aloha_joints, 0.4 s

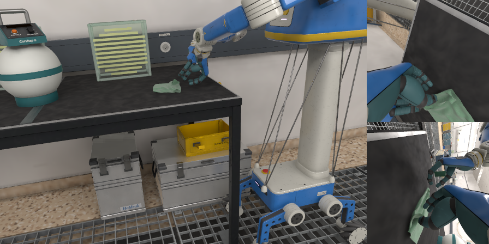R joints 3 53 -24 121 47 -41 -51, 510 -213 881, 63 -14 -77, 22 98 0, 22, tips 15 28 124, 21 65 125, 4 66 125. L joints 69 33 -86 99 71 -43 -103, 511 -91 879, 66 -45 -60, 74 27 61, 22, tips 15 -28 124, 21 -66 125, 4 -65 125. Torso joints 660. Base. Camera 818 1095 1172, -21 -90 -37, -97 25 -6
[1.206, 0.582, -1.499, 1.736, 1.247, -0.743, -1.795, 0.23, 0.015, -0.028, 0.124, 0.021, -0.066, 0.125, 0.004, -0.065, 0.125, 0.047, 0.932, -0.415, 2.107, 0.812, -0.718, -0.898, 0.23, 0.015, 0.028, 0.124, 0.021, 0.065, 0.125, 0.004, 0.066, 0.125, 0.660, 0.000, 0.000, 0.000]

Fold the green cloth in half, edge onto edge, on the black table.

[1.210, 0.609, -1.493, 1.785, 1.236, -0.757, -1.767, 0.25, 0.015, -0.027, 0.125, 0.021, -0.066, 0.125, 0.004, -0.066, 0.125, 0.034, 0.945, -0.398, 2.148, 0.806, -0.740, -0.873, 0.25, 0.015, 0.028, 0.124, 0.021, 0.067, 0.125, 0.004, 0.066, 0.125, 0.660, 0.000, 0.000, 0.000]
